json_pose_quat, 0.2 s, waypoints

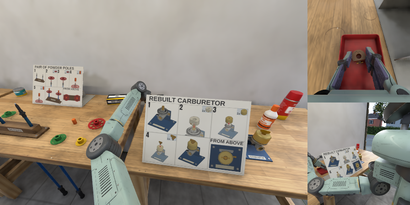R 839 -31 37, -8 -68 -73, -99 13 0, 37. Base. Head 4 32. Camera 245 6 513, 85 6 -53, 7 -100 0
{"arm": {"position": [0.839, -0.031, 0.037], "rotation": [0.275, 0.614, -0.699, 0.244], "gripper": 0.037}, "base": [0.000, 0.000, 0.000], "head": [0.070, 0.560]}

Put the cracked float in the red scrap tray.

{"arm": {"position": [0.839, -0.030, 0.037], "rotation": [0.275, 0.612, -0.700, 0.243], "gripper": 0.000}}
